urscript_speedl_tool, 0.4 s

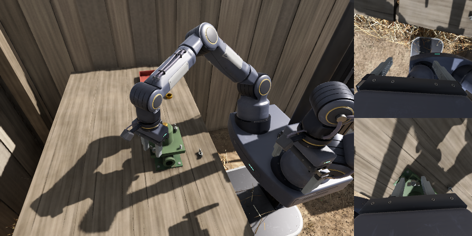R -82 550 456, 0 100 0, -84 0 54, 44. L 308 468 321, 0 100 0, -29 0 96, 110. Base. Camera 641, 0 66 75, 100 0 0

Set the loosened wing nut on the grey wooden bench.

speedl(in_tool([-0.019, 0.002, 0.001, 0.00, 0.00, 0.00]), a=5) # right
rq_move(154) # right
speedl(in_tool([0.000, 0.000, 0.000, 0.00, 0.00, 0.00]), a=5) # left
rq_move(0) # left
set_base([0.000, 0.000, 0.000])
